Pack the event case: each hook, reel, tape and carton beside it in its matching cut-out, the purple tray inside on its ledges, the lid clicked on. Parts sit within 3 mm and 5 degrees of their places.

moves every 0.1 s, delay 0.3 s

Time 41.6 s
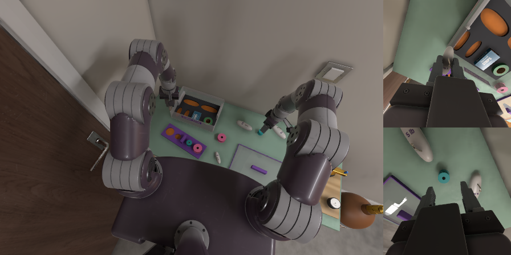C564 R601714353500600500578500563057e586597320 L470702383495600500600505495021e470586345

L516507506500513499500
L513516505501509499500
L507529502
L503536500
L500535499
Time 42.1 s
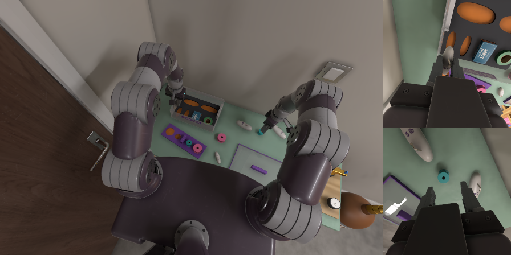C564 R601714353500600500578500563057e586597320 L478705387495600501594505465021e475592347

L499528499
L499518499
L499509499
L499502499500500500500
hold
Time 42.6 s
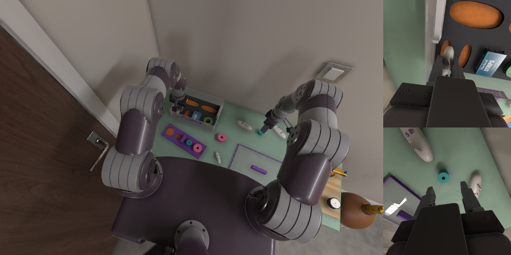C564 R601714353500600500578500563057e586597319 L479722387495600502593505463021e476607348

hold
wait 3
R499499500 L499499499
hold
R499499499
hold
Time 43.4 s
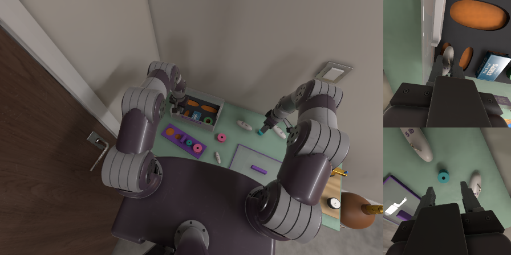C564 R601714354500600500578500563057e586597320 L479724388495600502593505463021e476608348

hold
R497504499500500500490 L497502500
R495510499 L495504501
R494518499 L496507501
R494525499 L498509499
R496525499 L500507499
R498521499 L500503499
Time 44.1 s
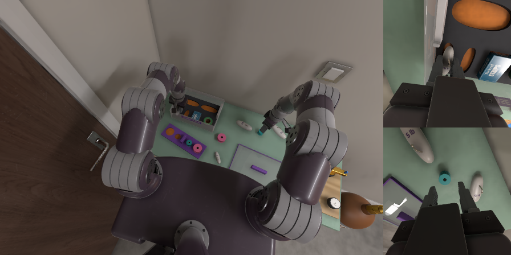C564 R600718354500600500578500563047e585602321 L478725388495600502593505463021e475611348

R500514499 L500501499
R500508499
hold
hold
hold
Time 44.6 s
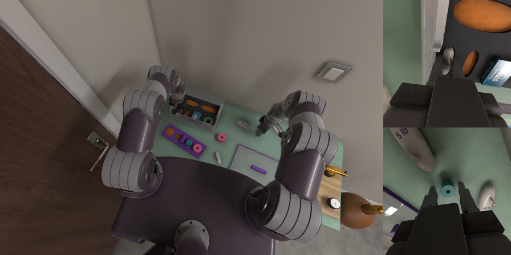C564 R599729353500600499578500563047e584612321 L478728388495600502593505463021e475613348

hold
R500499499500500500460 L500499499500499500510
R500499499500500500460 L500499499500499500504
R500499499500500500467
L499500499
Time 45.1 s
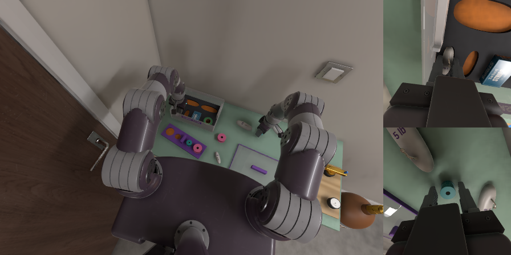C564 R599730353500600500578500563033e584612321 L478728388495600502593505464023e475613348

R499496499 L499496499
R499490499 L500490499
R500478499 L503478498
R499464499 L506465496
R494455498 L505457492500500499500
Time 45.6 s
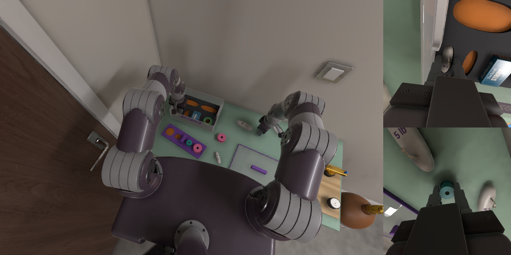C564 R599728353500600500578500563030e584610321 L478726388495600502593505464025e475611348

R484453497 L499455487499500497500
R471461497 L490463476499500497500
R458473497 L483476464499499497500
R450484497500500501500 L479487455499498498500
R447492497 L477492452499497499500
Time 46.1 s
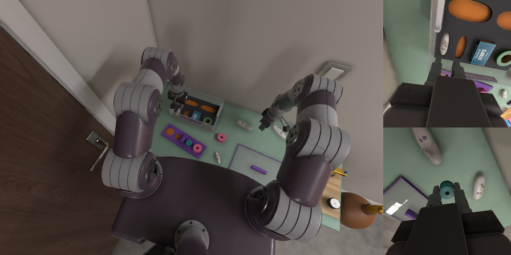C564 R592707353501600500578499563030e579588320 L478706382498600502593502464025e474589345

R446497496 L477494451499497500500
R446499496 L478496451499497501500
R446500496e480499503 L478496450499497501500e485490486
R446500496 L478496450499497500500e483492486
R445499496e478500501 L477496451499497500500e481492491
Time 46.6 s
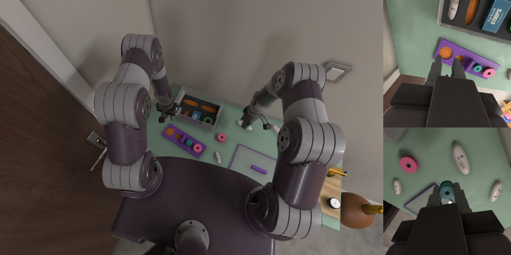C564 R565702351501600500578499563030e561581321 L467702357500600502595501468025e467577338

R445500496500500501500 L477496451499497500500
R445500496 L478496452499497500500
R446500495 L479496453499498501500
R446499496e481502496 L482496458499498501500e475500494
R446499496 L485496465
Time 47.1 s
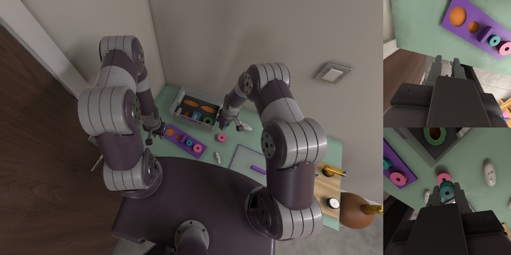C564 R536704349501600500578499562030e541583321 L456701330501600501596499474025e455574332

R446500496 L489498475499499501500
R446500496500500501500 L493499483
R447501496 L497499490
R448504495
R450511496 L500499499
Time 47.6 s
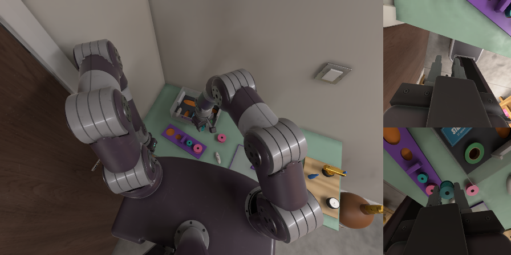C564 R507704348501600500578499562030e522586316 L449700314500600500597500476025e445575328

R455520496
R467526496
R481528497 L501499499
R491524499
R497517499
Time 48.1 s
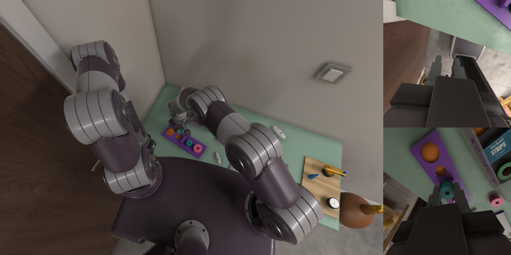C564 R483712346501600500578499562030e509599312 L449700313500600500597500476025e444575328

R500509499500501501500
R500503499
hold
hold
hold
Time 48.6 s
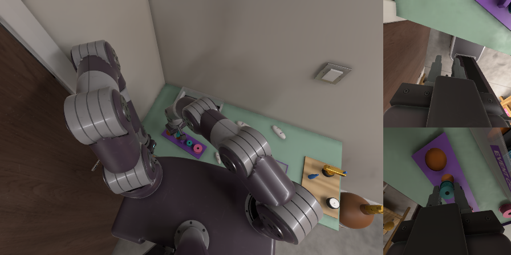C564 R481720346500600500579500562030e507608312 L449700313500600500597500476025e444575328

hold
hold
R502499498
L501499499
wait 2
R501503500
R501508500
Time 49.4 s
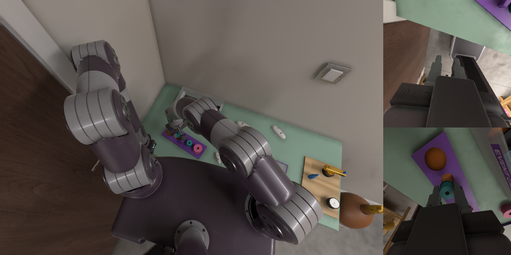C564 R481720346500600500579500562030e507608312 L449700313500600500597500476025e444575328

R501513500
R501516501
R501515500
R501512499
R500508499
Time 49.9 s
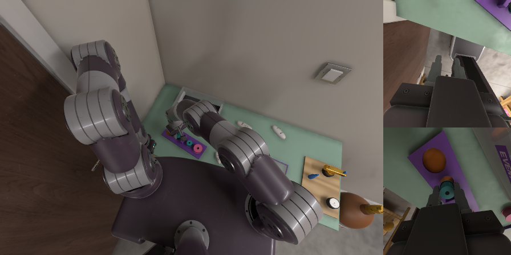C564 R481726346500600499579500562030e508614312 L449700313500600500597500476025e444574328

R500504499
hold
R501500499
hold
hold
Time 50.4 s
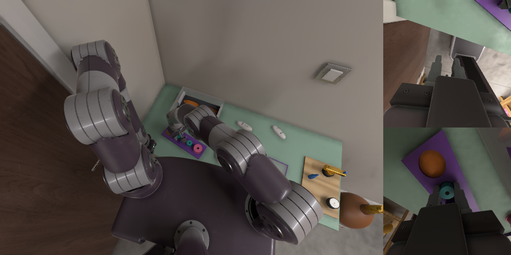C564 R481730346500600500579500562030e508618312 L449700313500600500597500476025e444575328

R501500499500500500511 L501499499500500500538
hold
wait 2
R501495499
R501489499
R501478499
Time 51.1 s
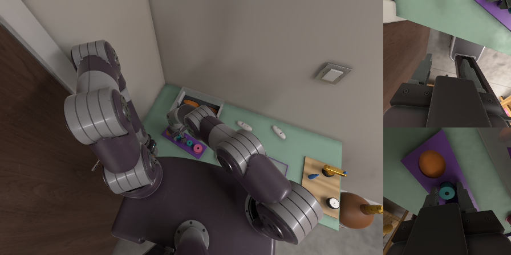C564 R481731346500600500579500562041e508619312 L449700313500600500597500476063e444574328

R502465498
R510458497500502500500
R522458495500506500500
R535465493500509500500 L505500500
R545476491499510499500 L511500502500499500500
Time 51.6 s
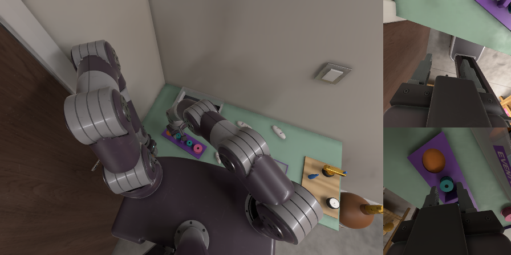C564 R482719346500600500579500561041e509603312 L449700313500600500597500476063e444575328

R551486491499511499500 L522500505500498500500
R552493491499512499500 L534501510500497500500
R553496490499513499500 L544502513500496500500
R554496490500514499500 L549502514501495499500
R553496489500515500500 L551502515501494499500
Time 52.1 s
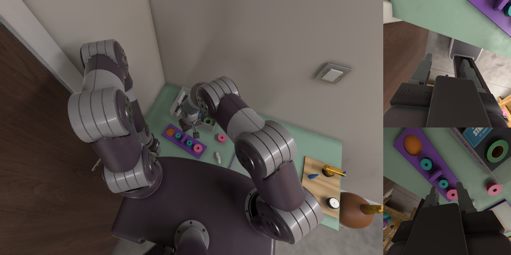C564 R503705343499600501589500546041e521585314 L456700316500600499597500478063e457575331

R553496489500515500500 L551502514500494499500
R553497490499515499500 L551503515500493499500
R553497490499515499500 L551503516500493499500
R553497490500515499500 L550502515500493499500
R553497490500514499500 L551502516500493498500
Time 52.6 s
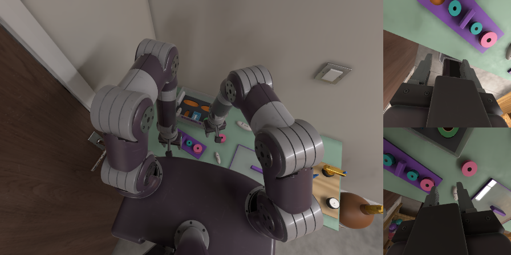C564 R531703338499600500598501521041e539579317 L481702324499600500599501488063e487575329

R553497489500514499500e540495501 L550502516500493499500e514503493
R553496490500513499500 L550502517500493499500
R552496490499512499500 L552502517501493499500
R550497490500511499500 L552503516501493499500
R545497491500509499500 L550506515500494499500
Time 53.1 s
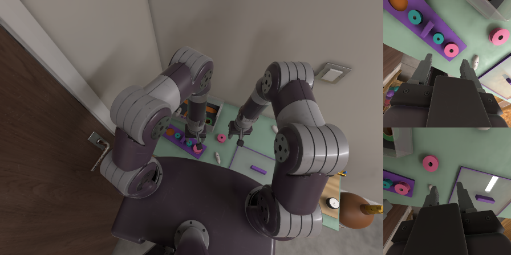C564 R559702334499600500600501494041e561576317 L508704334499600499600501502063e503578324

R537497492500506499500 L547509514500495499500
R527498494500504499500 L539513513500496499500
R517498497500503499500 L528517510500497499500
R509498498 L517517506
L507513502
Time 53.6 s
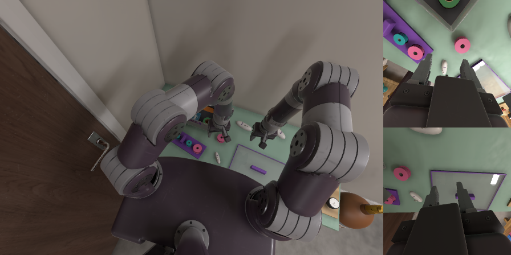C564 R582700330499600500598501478041e577575313 L535708343499600500599501513063e514589322

R500499499 L501508500
L500503500
hold
hold
hold
